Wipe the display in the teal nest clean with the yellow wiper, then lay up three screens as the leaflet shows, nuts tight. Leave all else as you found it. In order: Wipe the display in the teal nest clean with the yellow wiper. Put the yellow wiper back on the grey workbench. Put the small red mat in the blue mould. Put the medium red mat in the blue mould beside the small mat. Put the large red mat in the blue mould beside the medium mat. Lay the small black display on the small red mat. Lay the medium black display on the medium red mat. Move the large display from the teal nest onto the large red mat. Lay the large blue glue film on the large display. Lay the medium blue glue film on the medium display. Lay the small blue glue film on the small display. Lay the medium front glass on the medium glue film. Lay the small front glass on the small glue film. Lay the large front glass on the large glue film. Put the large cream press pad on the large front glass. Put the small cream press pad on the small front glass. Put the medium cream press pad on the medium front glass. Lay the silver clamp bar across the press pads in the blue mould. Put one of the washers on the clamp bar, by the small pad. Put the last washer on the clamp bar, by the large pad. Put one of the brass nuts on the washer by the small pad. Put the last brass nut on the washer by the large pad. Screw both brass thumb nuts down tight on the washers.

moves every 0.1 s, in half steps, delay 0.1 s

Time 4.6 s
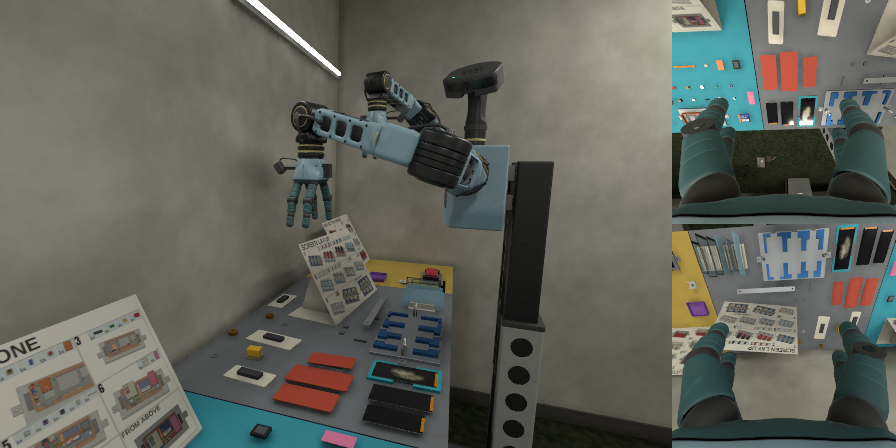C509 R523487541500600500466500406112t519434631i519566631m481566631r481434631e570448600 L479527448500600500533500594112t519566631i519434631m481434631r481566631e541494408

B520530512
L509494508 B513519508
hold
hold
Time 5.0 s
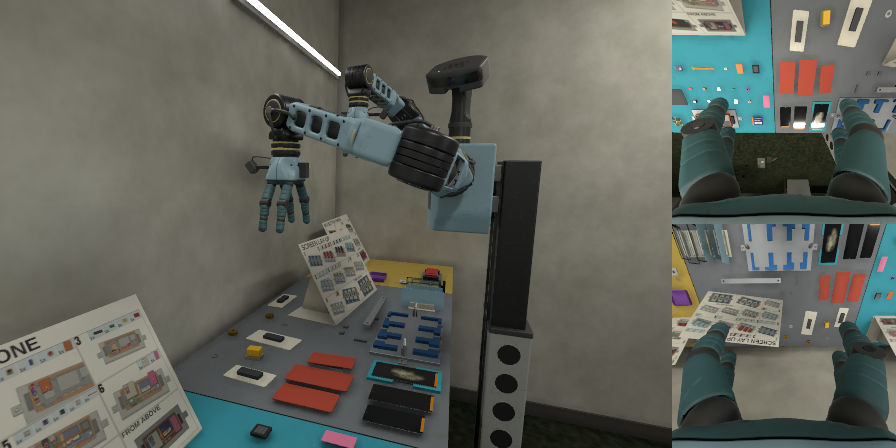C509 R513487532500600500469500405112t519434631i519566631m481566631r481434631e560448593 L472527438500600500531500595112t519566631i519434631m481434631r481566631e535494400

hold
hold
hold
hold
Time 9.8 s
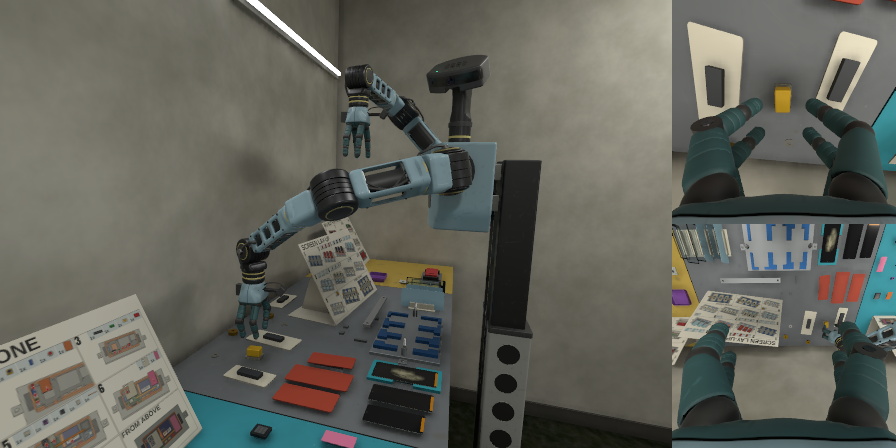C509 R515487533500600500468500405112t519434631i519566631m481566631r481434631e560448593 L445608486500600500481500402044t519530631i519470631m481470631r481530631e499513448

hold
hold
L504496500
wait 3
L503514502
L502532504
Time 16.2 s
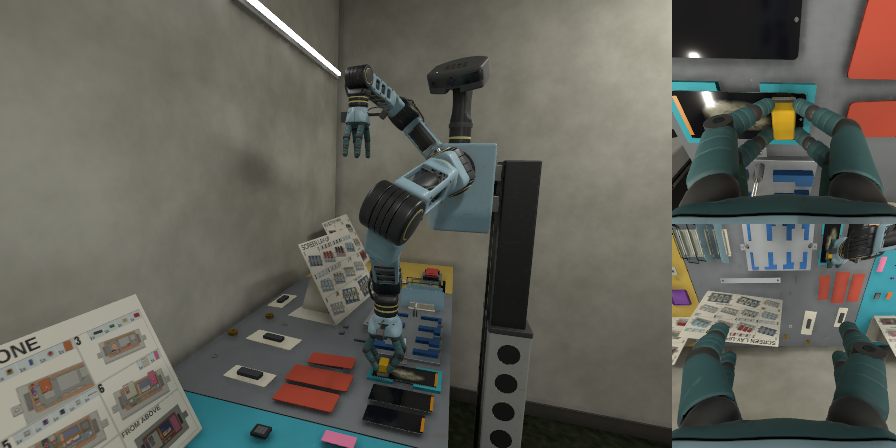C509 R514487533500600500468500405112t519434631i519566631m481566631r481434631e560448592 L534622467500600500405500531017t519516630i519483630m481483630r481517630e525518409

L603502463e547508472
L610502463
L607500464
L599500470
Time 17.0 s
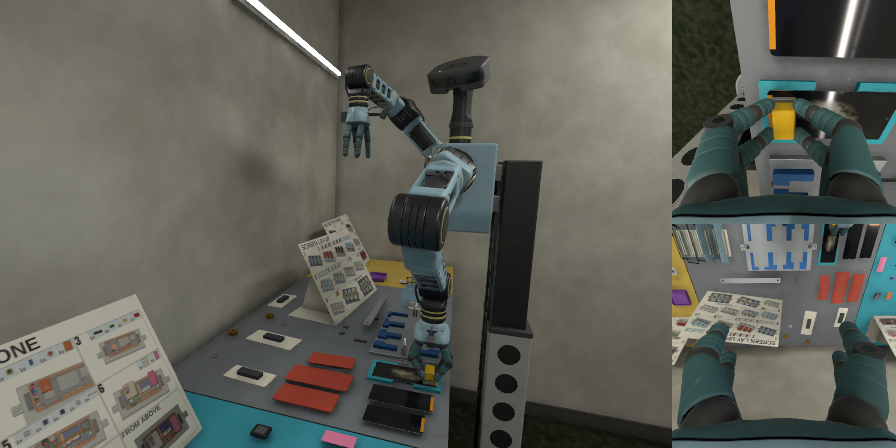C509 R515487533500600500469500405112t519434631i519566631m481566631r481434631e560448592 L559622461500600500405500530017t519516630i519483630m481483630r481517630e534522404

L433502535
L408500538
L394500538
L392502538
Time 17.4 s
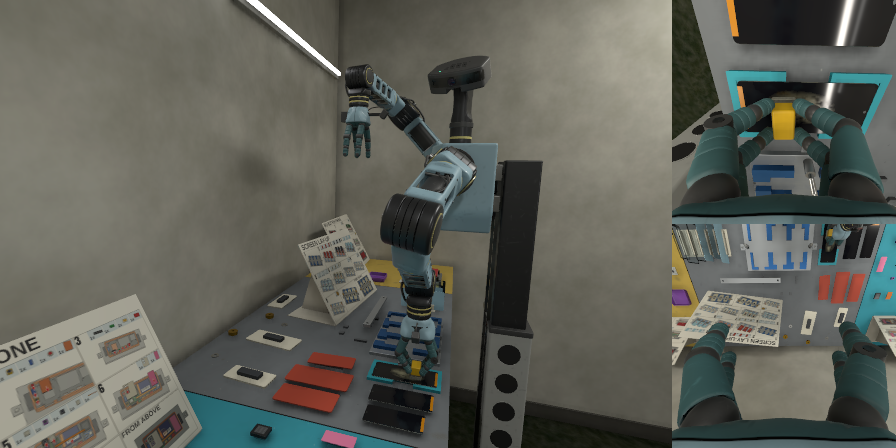C509 R514487533500600500469500405112t519434631i519566631m481566631r481434631e560448592 L545622467500600500405500530017t519516630i519483630m481483630r481517630e531522406

L395500536
L407500531
L429500509
L459500487
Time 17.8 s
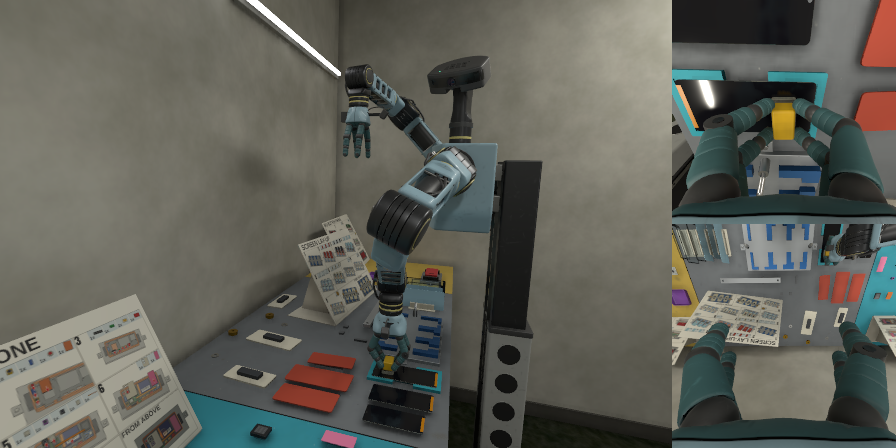C509 R515487533500600500469500405112t519434631i519566631m481566631r481434631e560448592 L531622470500600500405500530017t519516630i519483630m481483630r481517630e526522409

L503500472
L545500466
L580500466
L599500466
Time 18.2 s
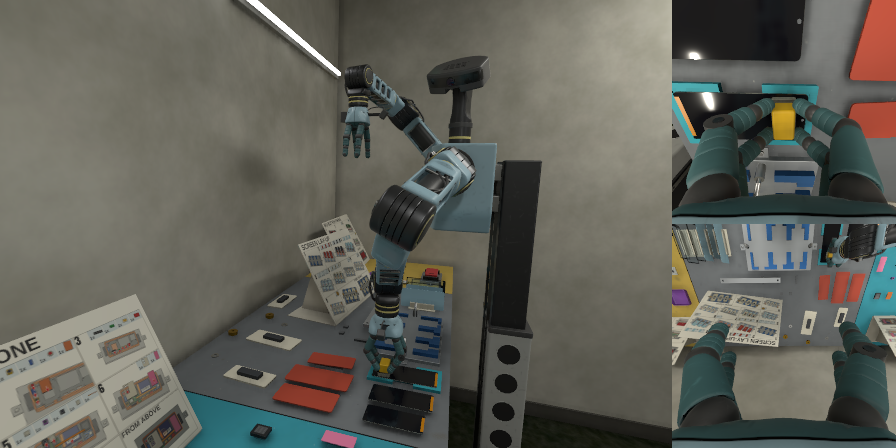C509 R515487533500600500469500405112t519434631i519566631m481566631r481434631e560448592 L537622465500600500405500530017t519516630i519483630m481483630r481517630e530520406

L609500465
L612500464
L604500469
L589500476
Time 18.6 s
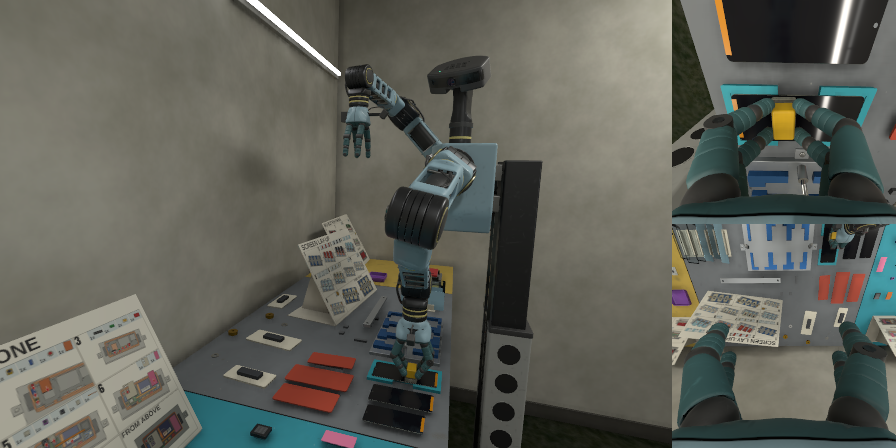C509 R515487533500600500468500405112t519434631i519566631m481566631r481434631e560448593 L552622460500600500405500530017t519516630i519483630m481483630r481517630e535519403

L562500497
L533502519
L490502533
L448500537e473510519
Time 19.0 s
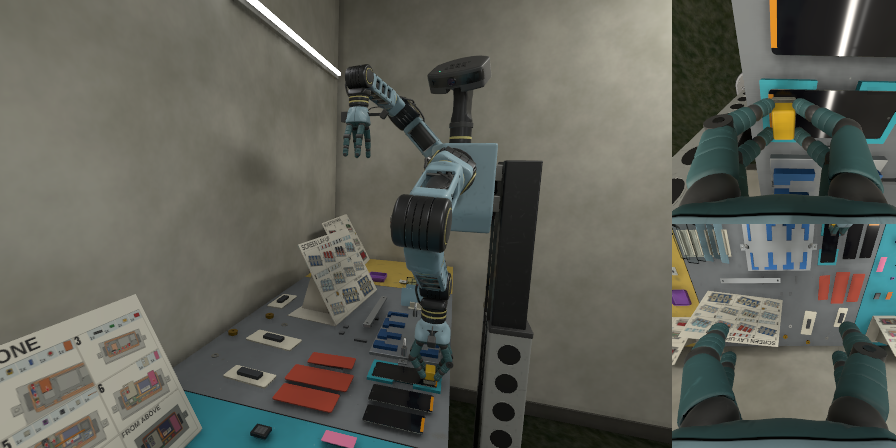C509 R515487533500600500469500405112t519434631i519566631m481566631r481434631e560448592 L558622462500600500405500530017t519516630i519483630m481483630r481517630e535522404

L416500536
L399502538
L392500538
L393500536
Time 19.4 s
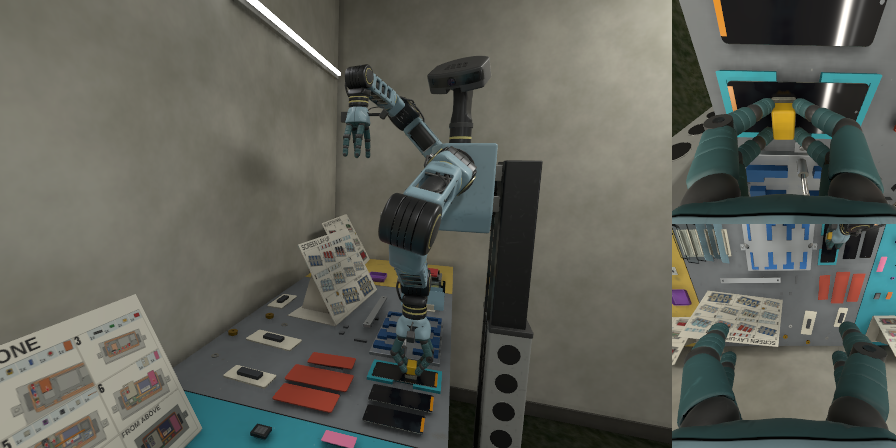C509 R515487533500600500469500405112t519434631i519566631m481566631r481434631e560448592 L545622467500600500405500530017t519516630i519483630m481483630r481517630e530522407

L400500532
L418500521
L449500500
L482500480
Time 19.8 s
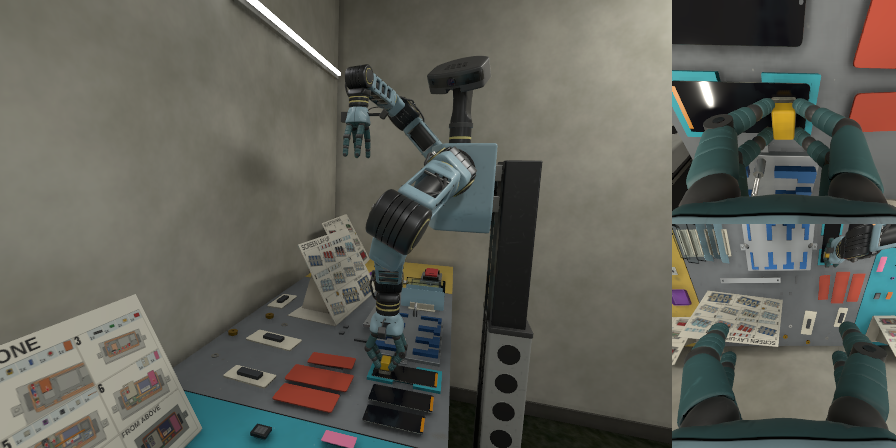C509 R514487533500600500469500405112t519434631i519566631m481566631r481434631e560448592 L531622470500600500405500530017t519516630i519483630m481483630r481517630e526522409

L525500469
L565500464
L593500464
L607500464
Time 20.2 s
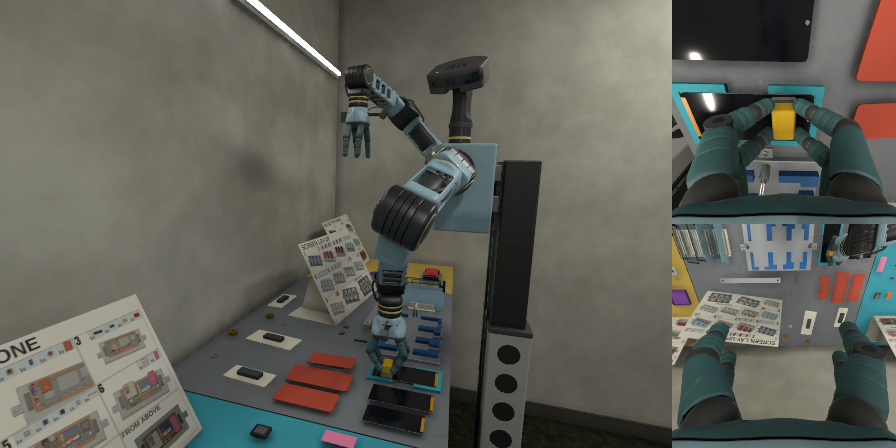C509 R515487533500600500469500405112t519434631i519566631m481566631r481434631e560448592 L537622465500600500405500530017t519516630i519483630m481483630r481517630e530519406

L612500464
L610500467
L596500475
L577500487
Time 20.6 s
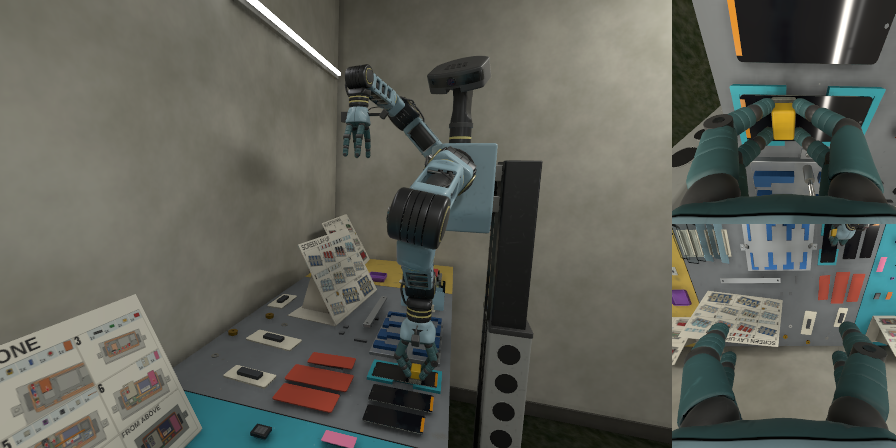C509 R515487533500600500468500405112t519434631i519566631m481566631r481434631e560448592 L554622460500600500405500530017t519516630i519483630m481483630r481517630e535520403

L544500508
L509502524
L465502535e474516520
L431500538t500485494i501527487m501526487r501474487
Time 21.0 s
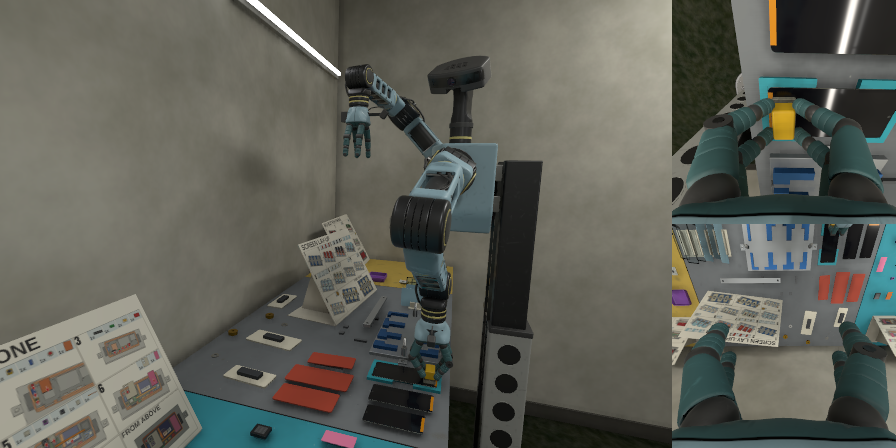C509 R515487533500600500469500405112t519434631i519566631m481566631r481434631e560448592 L556622463500600500405500530017t519516630i519483630m481483630r481517630e535523404

L405500539t500483493i501529484m501529484r501471485
L394502538i501529484m501529484r501471485
L394500538i501529484m501529484r501471485
L403500535r501471485
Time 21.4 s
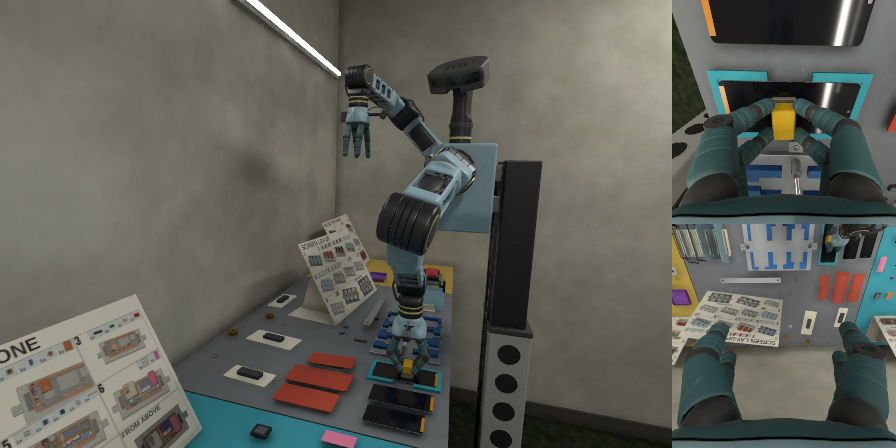C509 R515487533500600500469500405112t519434631i519566631m481566631r481434631e560448592 L542622468500600500405500530017t519516630i519483630m481483630r481517630e529522407

L423500529
L444500520
L467500513
Lt499485494i501526487m501525487r501474487
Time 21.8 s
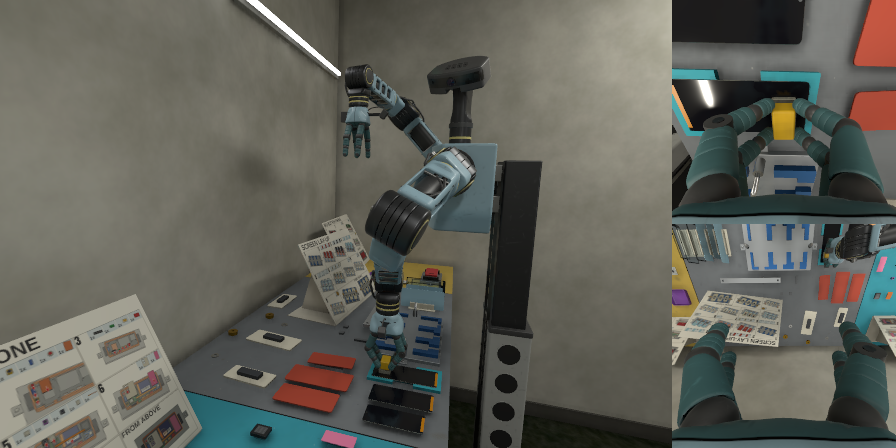C509 R514487533500600500469500405112t519434631i519566631m481566631r481434631e560448592 L532622471500600500405500530017t519516630i519483630m481483630r481517630e526522409

Lt499484494i501528486m501527486r501472486
Lt499483493i501529485m501529485r501471485
Lt500483493i501529485m501529485r501471485
Li501529485m501529485r501471485
L504502498t500488496i501522490m501522490r501478490
L511504493t500486495i501525488m501525488r501475488
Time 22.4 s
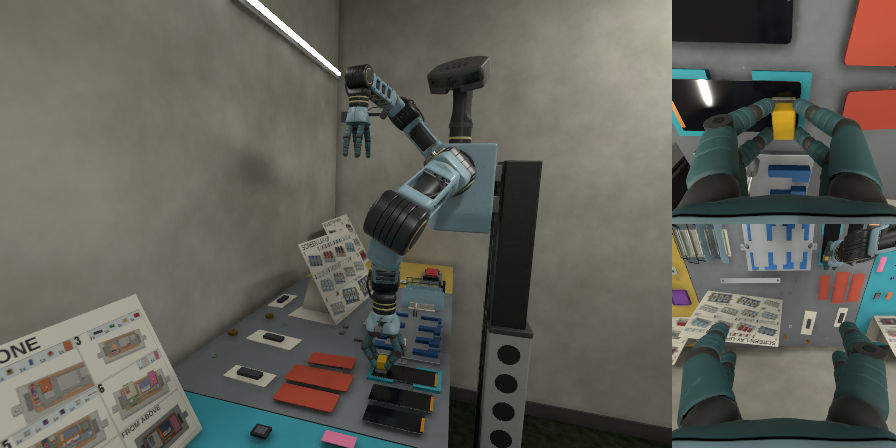C509 R515487533500600500468500405112t519434631i519566631m481566631r481434631e560448592 L531622471500600500405500530018t519517630i519483630m481483630r481517630e526522410

L528504480t500483494i501528486m501528486r501472486
L550504462t500482493i501529485m501529485r501471485
L573504450i501529485m501529485r501471485
L592504447i501529485m501529485r501471485
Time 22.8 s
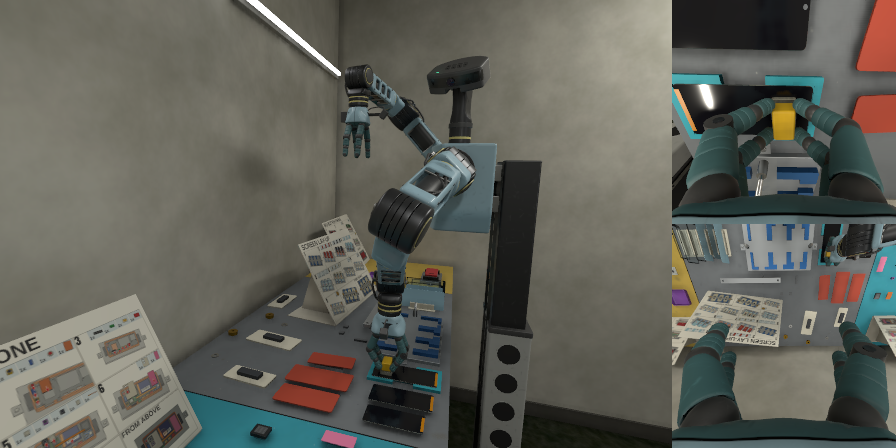C509 R515487533500600500468500405112t519434631i519566631m481566631r481434631e560448592 L537622467500600500405500530017t519516630i519483630m481483630r481517630e529521407

L604504454i501529485m501529485r501471485
L608504459
L602504469
L587504479
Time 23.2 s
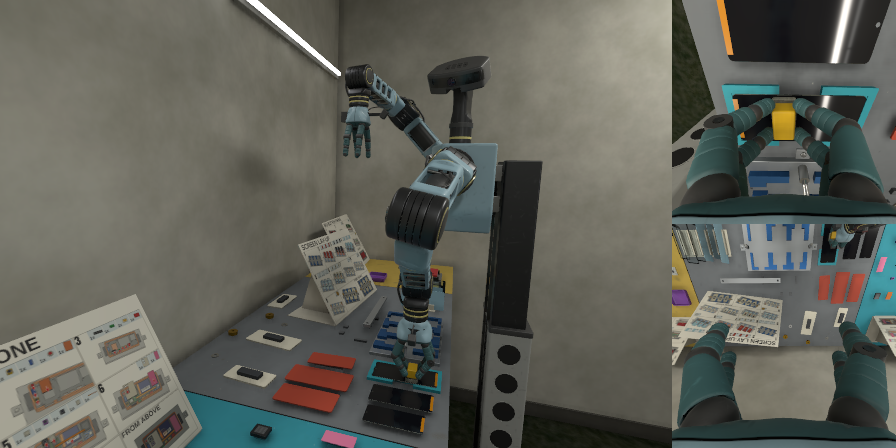C509 R515487533500600500469500405112t519434631i519566631m481566631r481434631e560448592 L552622460500600500405499530017t519516630i519483630m481483630r481517630e535520403

L560504496
L529504515
L490504529e479522520
L451504536
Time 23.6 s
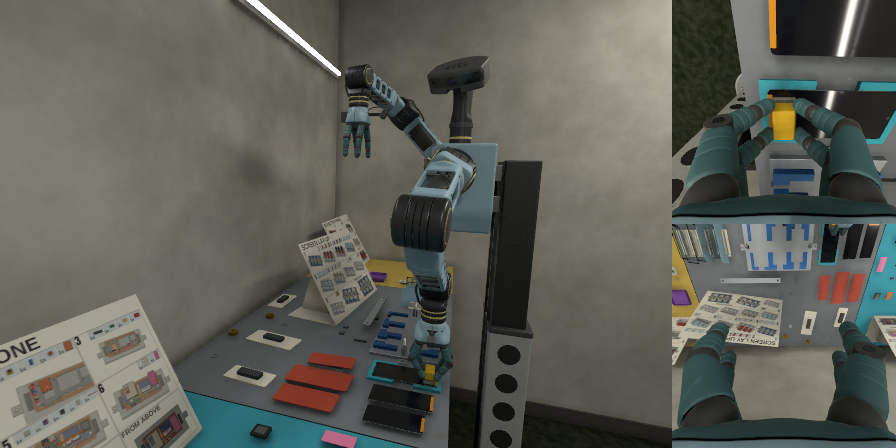C509 R515487533500600500469500405112t519434631i519566631m481566631r481434631e560449592 L559622461500600500405500530017t519516630i519483630m481483630r481517630e535522404

L418504540
L398504540
L393504539
L393504536
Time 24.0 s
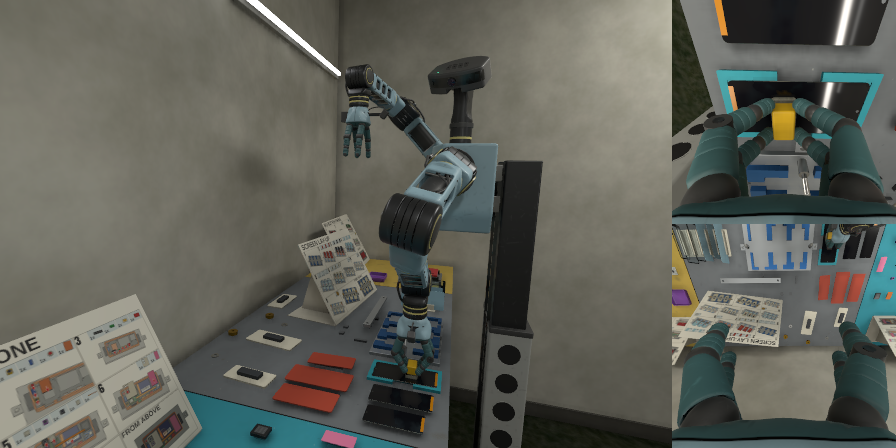C509 R515487533500600500469500405112t519434631i519566631m481566631r481434631e560449592 L543622468500600500405500530017t519516630i519483630m481483630r481517630e530522407

L401504530
L417504518
L445504502
L480504483
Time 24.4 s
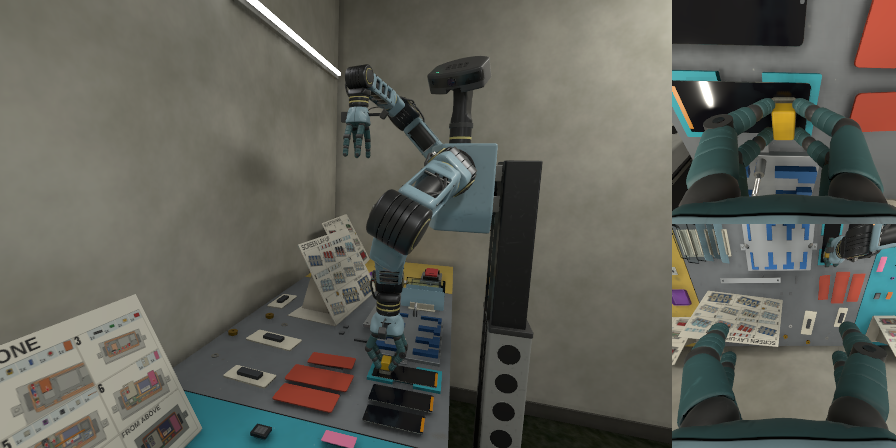C509 R515487533500600500469500405112t519434631i519566631m481566631r481434631e560449592 L531622470500600500405500530017t519516630i519483630m481483630r481517630e526522409

L518504469
L559504463
L588504461
L604504461
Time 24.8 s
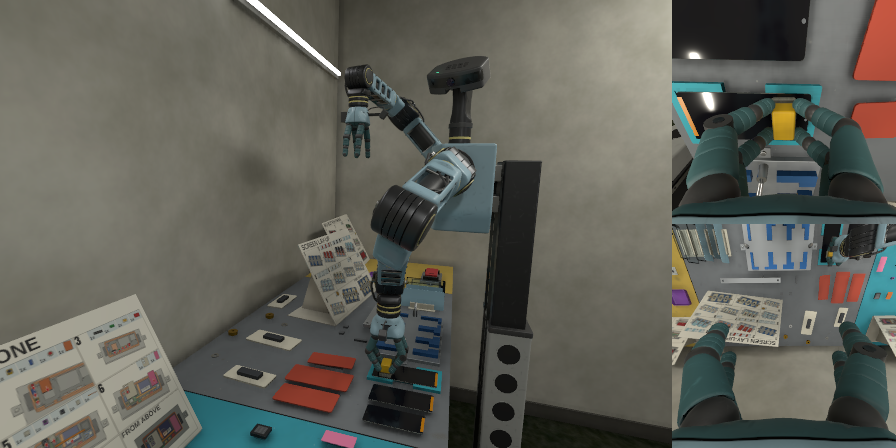C509 R515487533500600500468500405112t519434631i519566631m481566631r481434631e560448592 L538622465500600500405500530017t519516630i519483630m481483630r481517630e530520406

L610504463
L611504466
L601504471
L584504484
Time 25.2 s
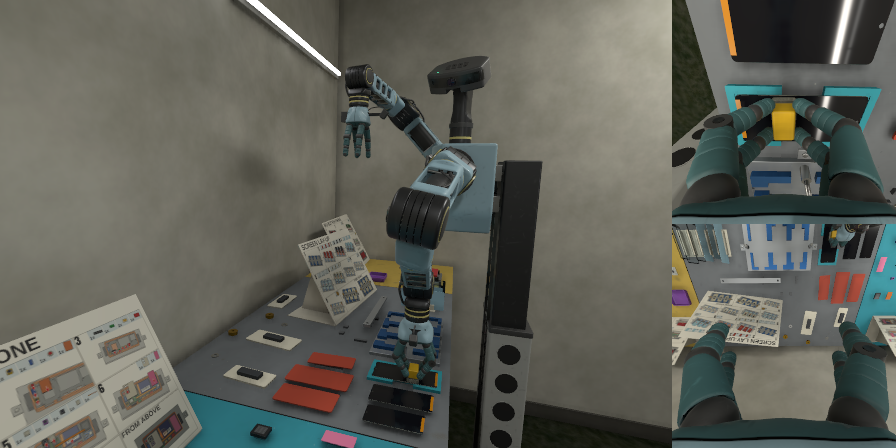C509 R515487533500600500468500405112t519434631i519566631m481566631r481434631e560449592 L553622460500600500405500530017t519516630i519483630m481483630r481517630e535520403

L556504500
L522504518
L483504529e476520521
L444504536t499483492i501529485m501529484r501471484
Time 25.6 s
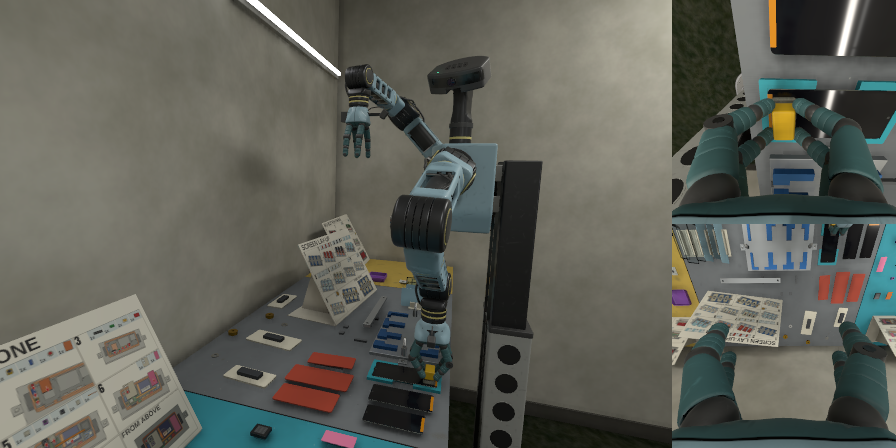C509 R515487533500600500469500405112t519434631i519566631m481566631r481434631e560449592 L558622461500600500405500530017t519516630i519483630m481483630r481517630e535522404

L414504540
L398504540i501529485m501529485r501471485
L394504538i501529485m501529485r501471485
L398504535i501529485m501529484r501471485
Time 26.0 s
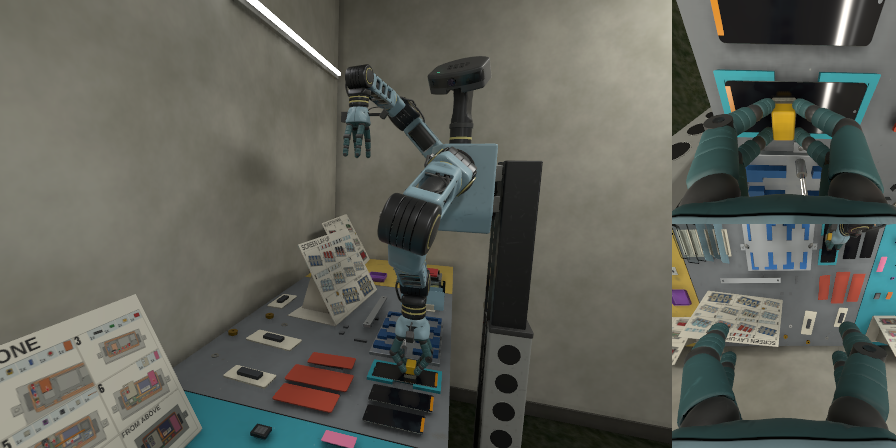C509 R515487533500600500469500405112t519434631i519566631m481566631r481434631e560449592 L544622467500600500405500530017t519516630i519483630m481483630r481517630e530522407

L413504530
L435504524
L459504515
L476504509
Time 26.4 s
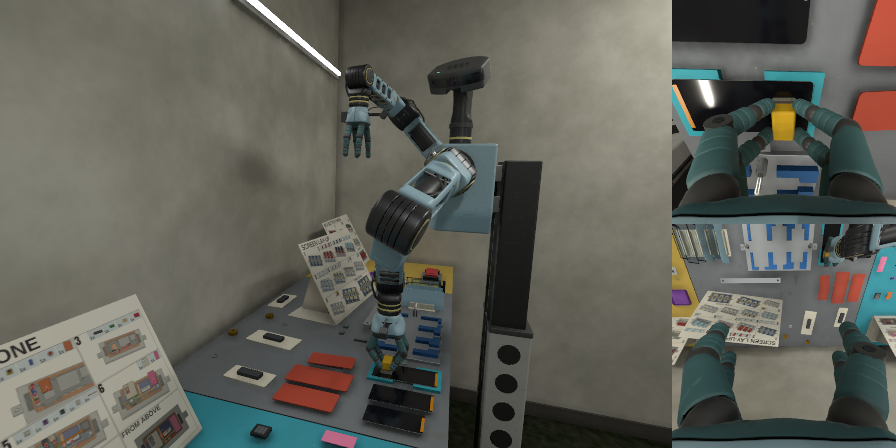C509 R515487533500600500469500405112t519434631i519566631m481566631r481434631e560449592 L532622471500600500405500530017t519516630i519483630m481483630r481517630e526522409

hold
hold
hold
hold
L500490500
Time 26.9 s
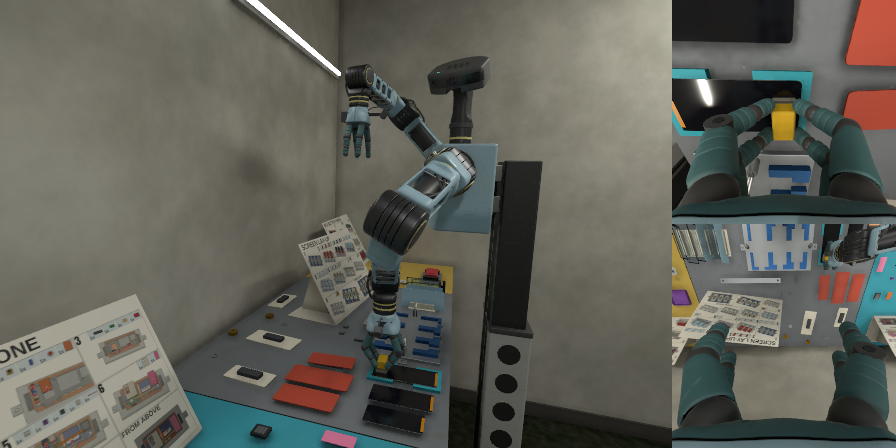C509 R515487533500600500469500405112t519434631i519566631m481566631r481434631e560449592 L531622472500600500405500530017t519516630i519483630m481483630r481517630e526522410

L500474500
L494448503499496502500t500486494i501525487m501526487r501475487
L483430506499488502500t500489497i501520491m501521491r501480491
L455436509500472500500t500488496i501522490m501522490r501478490
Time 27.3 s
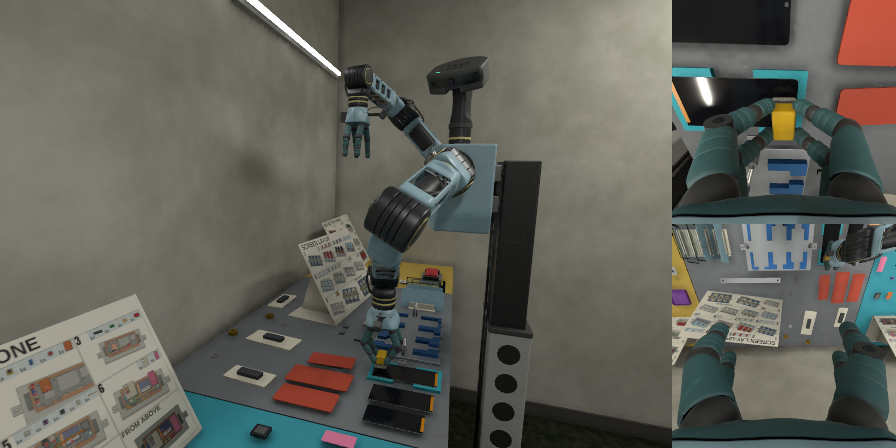C509 R514487533500600500468500405112t519434631i519566631m481566631r481434631e560449592 L529616472500600500404500528017t519517630i519483630m481483630r481517630e527519408

L426454515500456500500t499486495i501525488m501525488r501475488
L400474520500442500500t499483493i501527486m501528486r501472486
L384486524500434500500t499485494i501524488m501525488r501475488
L375492526500430500500t500483493i501527486m501528486r501472486
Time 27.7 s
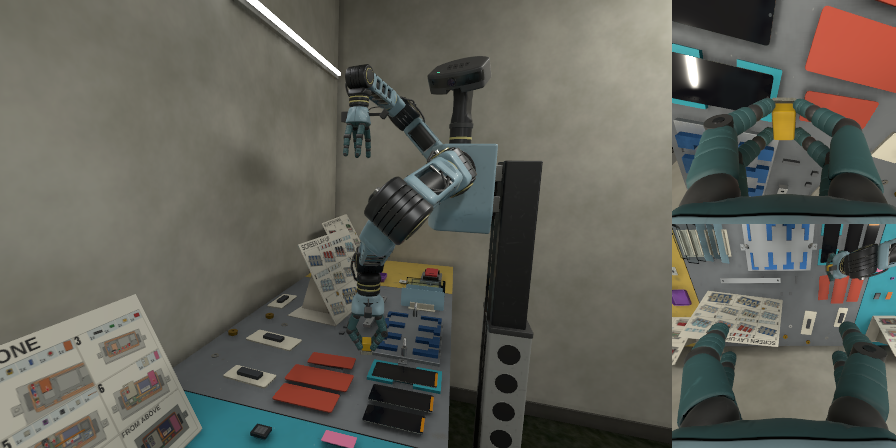C509 R515487533500600500468500405112t519434631i519566631m481566631r481434631e560449592 L515610474500600500400500501017t518517630i519483630m481483630r481517630e525517409

L372494524499428502500i501528485m501529484r501471484
L372494524499428502500i501528485m501529484r501471484e458508540
L374494525501426503500i501528485m501529484r501471484e457508545
L372494524501426503500t499482493i501528486m501529485r501471485
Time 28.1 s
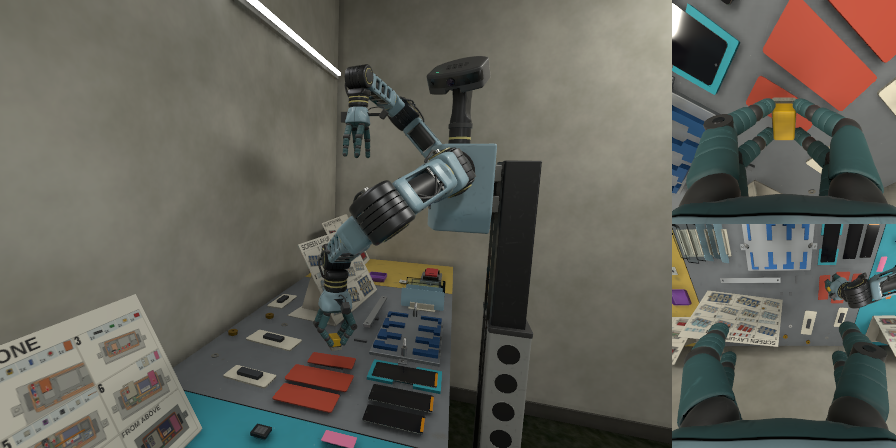C509 R515487533500600500469500405112t519434631i519566631m481566631r481434631e560448592 L492609478500600499410500456017t519517630i519483630m481483630r481517630e518519415

L372494524501426503500i501528486m501529485r501471485
L372494524501426503500i501528486m501529485r501471485
L372494524501428503500i501528485m501529484r501471484
L374494525501428503500i501528485m501529484r501471484
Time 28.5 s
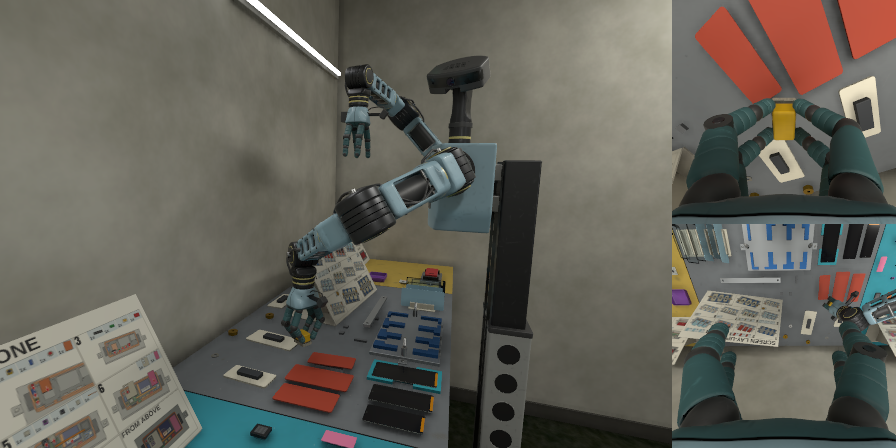C509 R514487533500600500469500405112t519434631i519566631m481566631r481434631e560448593 L471609482500600500435500424017t518516630i519483630m481483630r481517630e512521424

L375494524499428502500i501528486m501529485r501471485
L379496524499430502500i501528486m501529485r501471485
L387502522499436502500i501528486m501529485r501471485
L411522517500448504500i501528485m501529484r501471484
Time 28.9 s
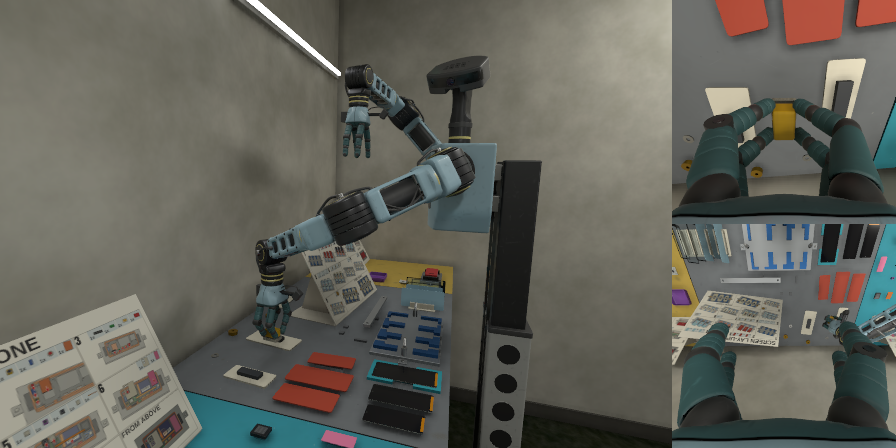C509 R514487533500600500468500405112t519434631i519566631m481566631r481434631e560448593 L453609485501600500465500407017t518516630i519483630m481483630r481517630e505525437

L437544512500462504500i501528485m501529484r501471484
L465564507500478504500i501528486m501529485r501471485
L486572501i501528486m501529485r501471485
L498562499i501528486m501529485r501471485
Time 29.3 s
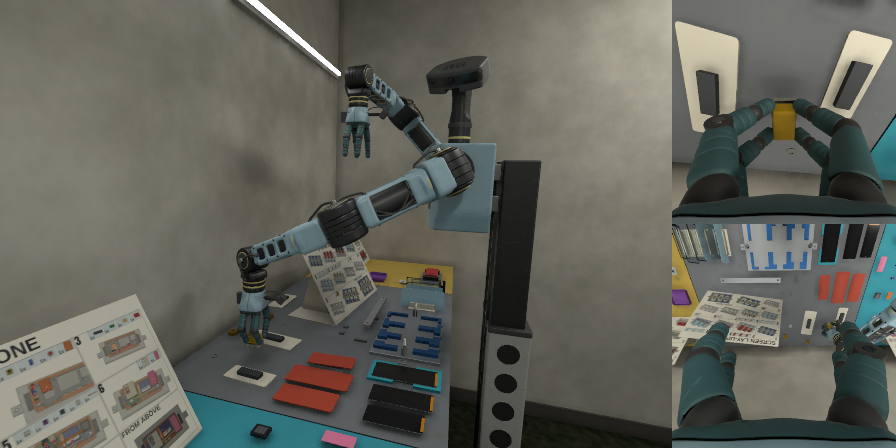C509 R514487533500600500468500405112t519434631i519566631m481566631r481434631e560448592 L445617487501600500481501402017t518516630i519483630m481483630r481517630e504530450

L501546498498500503500i501528485m501529484r501471484
L503526499i501528485m501529484r501471484
L503512499i501528486m501529485r501471485
Lt500485494i501525488m501525488r501474487
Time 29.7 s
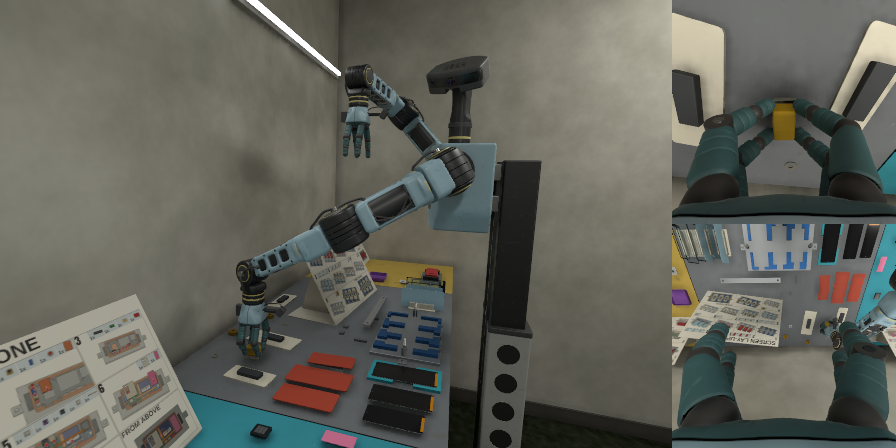C509 R515487533500600500469500405112t519434631i519566631m481566631r481434631e560448592 L444623486500600500481500402017t518516630i519483630m481483630r481517630e504533454

Lt500489496i501520492m501520491r501479491
Li501520492m501520491r501479491
Li501520492m501520491r501479491
Li501520491m501520491r501479491
hold
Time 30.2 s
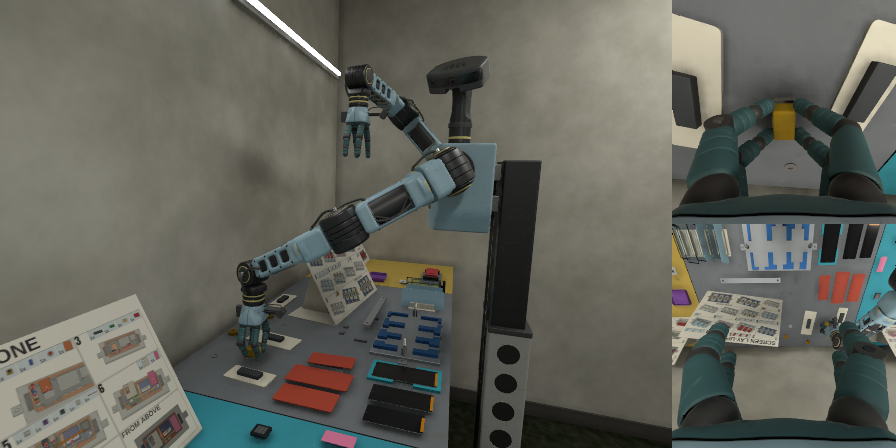C509 R515487533500600500469500405112t519434631i519566631m481566631r481434631e560448593 L444624486500600500481500402019t519518630i519482631m481482630r481518630e505533454

Lt500494498i501510496m501511496r501489496
Lt500501500i500500501m500501500r500501500
Lt500502500i500498500m500498500r500502500
Lt500504500i500496500m500496500r500504500
Lt500508500i500492500m500491500r500508500
Lt500508500i500492500
hold
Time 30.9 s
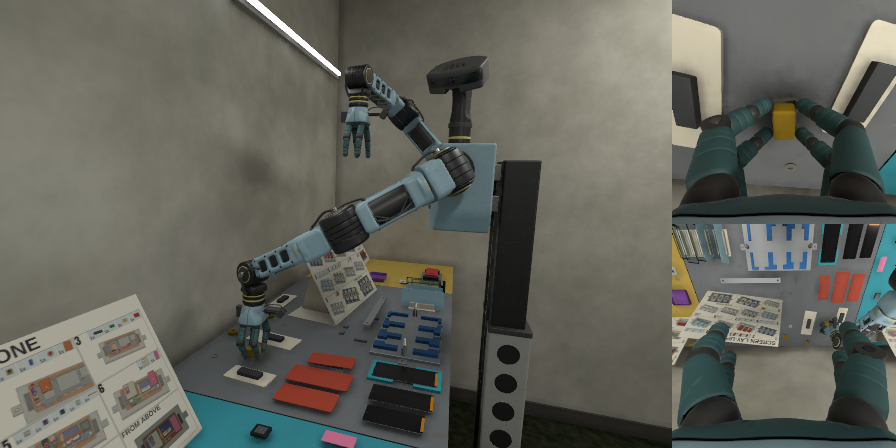C509 R515487533500600500469500405112t519434631i519566631m481566631r481434631e560448593 L444624486500600500481500402034t519525631i519475631m481475631r481525631e505533454

hold
L503492502
L503480502e492486493
L503460502
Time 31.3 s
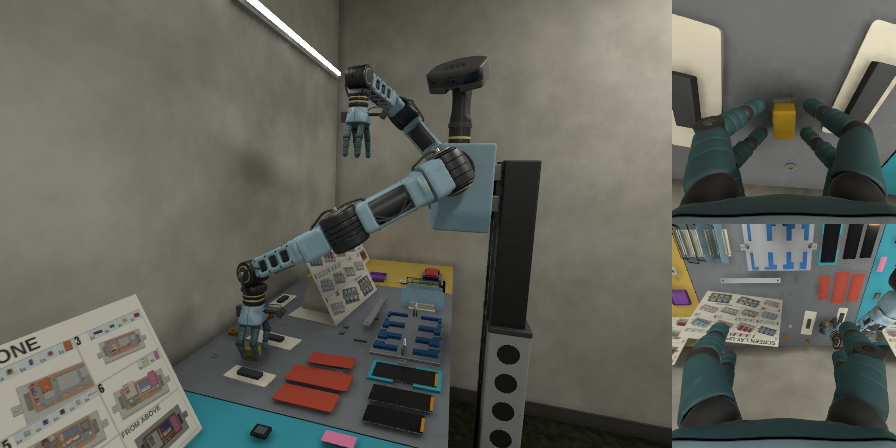C509 R515487533500600500469500405112t519434631i519566631m481566631r481434631e560448593 L444623487499600500481500402039t519527631i519473631m481473631r481527631e504532453

L503436499
L508426498501500503500t500512500i500489500m500488500r500512500
L515430495502502508500
L528450491505504519500
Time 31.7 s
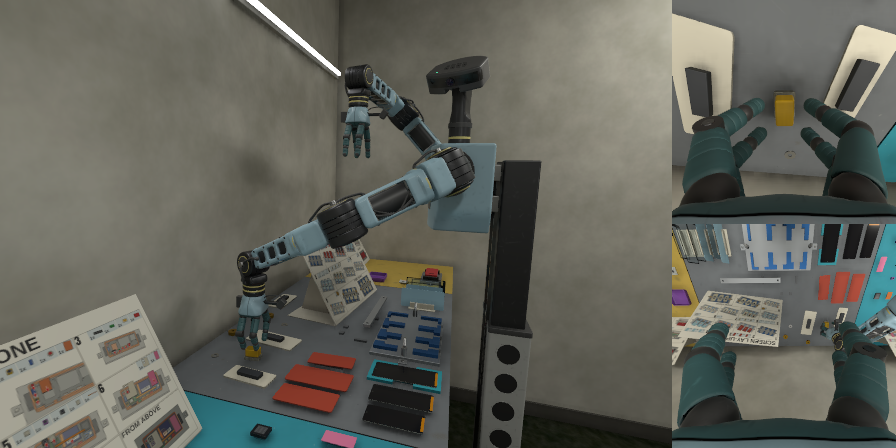C509 R514487533500600500469500405112t519434631i519566631m481566631r481434631e560448592 L445613486497600500481499402055t519536631i519466631m481465631r481535631e503527445

L544474489508506533500t500503500m500496500r500504500
L555494486510506543500i500498500
L559504486511508544500
L553506489511508537500
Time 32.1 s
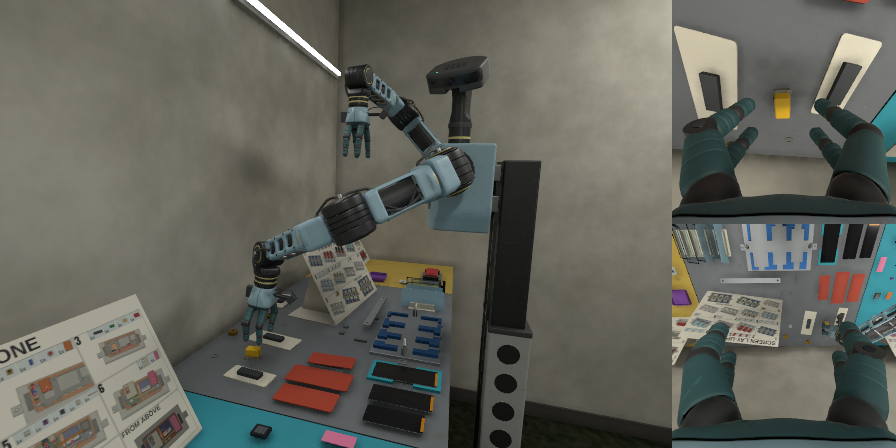C509 R515487533500600500469500405112t519434631i519566631m481566631r481434631e560448593 L451610484477597504478499402061t519539631i519462631m481461631r481539631e509524429

L541504494509506528500
L527502497506504517500
hold
hold
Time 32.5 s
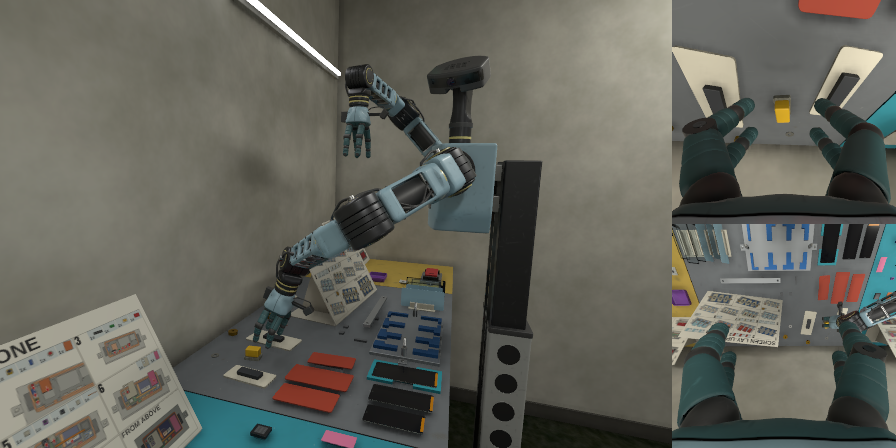C509 R515487533500600500469500405112t519434631i519566631m481566631r481434631e560448593 L456611483465593508475500403061t519539631i519462631m481461631r481539631e514524422

hold
hold
B499500500
B493499500
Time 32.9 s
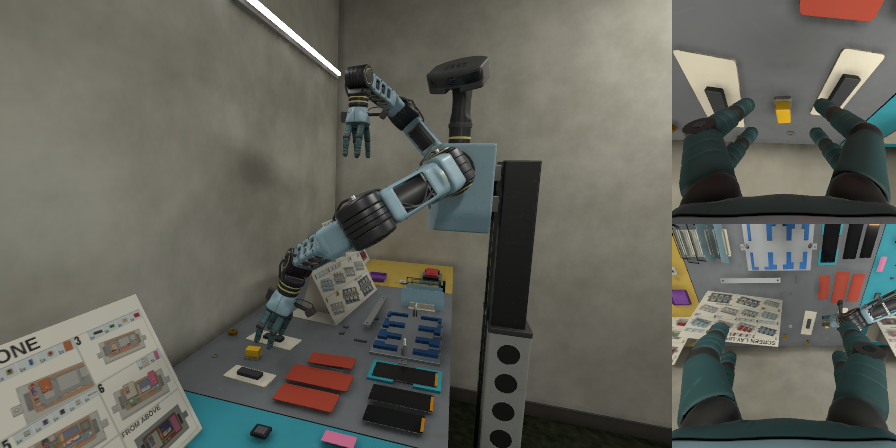C509 R515487533500600500469500405112t519434631i519566631m481566631r481434631e560448593 L456611483465593509475500403061t519539631i519462631m481461631r481539631e514524422

B481496500
B467493500
B455490500
B446488500
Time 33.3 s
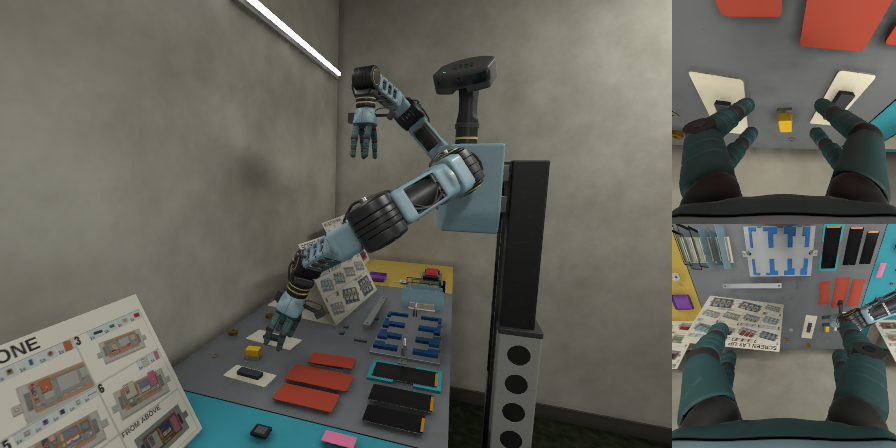C509 R526487531501600500468500405112t519434631i519566631m481566631r481434631e573448591 L468611482465593509475500403061t519539631i519462631m481461631r481539631e527523420

B441487500
B440487500
B443488500
B448489500
